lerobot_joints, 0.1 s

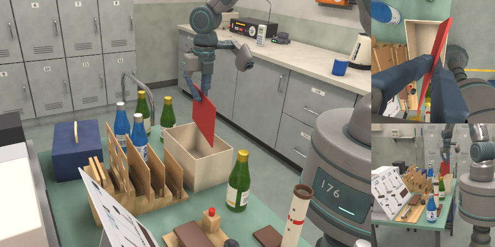R joints 61 29 112 0 40 -131, 272 -438 251, 0 1 -100, -94 34 0, 3. Torso joints 240. Base. Camera 840 244 628, -53 -71 -46, -81 58 3
{"j1.pos": 61.2, "j2.pos": 28.5, "j3.pos": 111.7, "j4.pos": 0.2, "j5.pos": 40.0, "j6.pos": -131.4, "grip.pos": 3, "t1.pos": 239.6, "forward.pos": 0.0, "left.pos": 0.0, "turn_left.pos": 0.0}

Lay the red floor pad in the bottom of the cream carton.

{"j1.pos": 61.2, "j2.pos": 29.6, "j3.pos": 111.8, "j4.pos": 0.2, "j5.pos": 38.9, "j6.pos": -130.9, "grip.pos": 0, "t1.pos": 239.6, "forward.pos": 0.1, "left.pos": 0.0, "turn_left.pos": 0.0}
